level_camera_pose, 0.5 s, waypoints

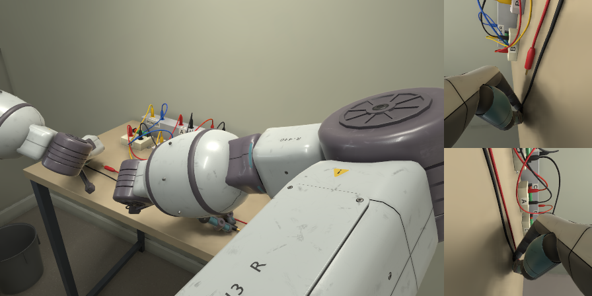R 65 466 466, 74 61 -29, 45 -14 88, 0, tips 19 45 153, 24 71 155, 9 54 90. L -426 467 692, -70 61 37, -36 14 -92, 0, tips 18 -47 153, 24 -72 156, 9 -54 91. Base. Camera 483, 5 48 88, 99 -11 0
R516616367574561471545486588000t500500500i500500500m500500500 L394617423430561537464514408000t500500500i500500500m500500500 B500500500

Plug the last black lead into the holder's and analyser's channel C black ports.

R519601370559578479547489588000t502509498i501492498m500500492 L406602421446578530467512407000t503490497i502511497m500500492
